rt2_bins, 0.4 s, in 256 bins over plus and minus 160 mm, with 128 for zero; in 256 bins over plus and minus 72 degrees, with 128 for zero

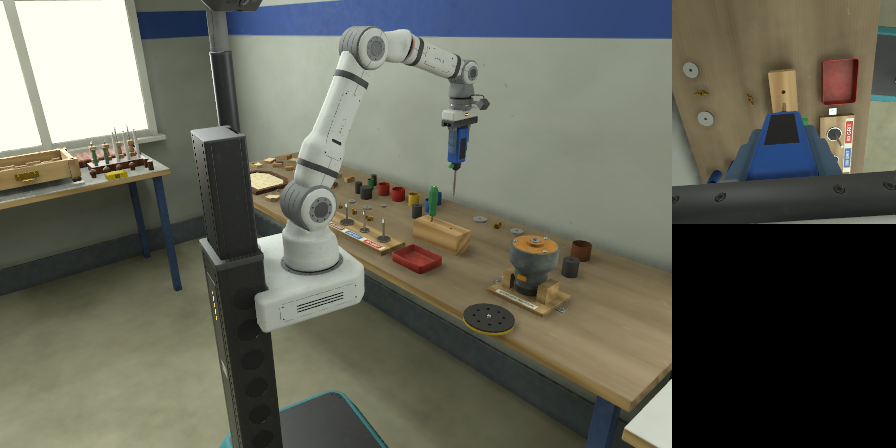R 600 72 1102, 0 0 -100, -98 -17 0, 42. Base. Camera -399 -1061 1484, 41 82 -39, 89 -46 -4

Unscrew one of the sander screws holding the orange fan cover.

0 122 60 149 128 128 128 181 128 128 128
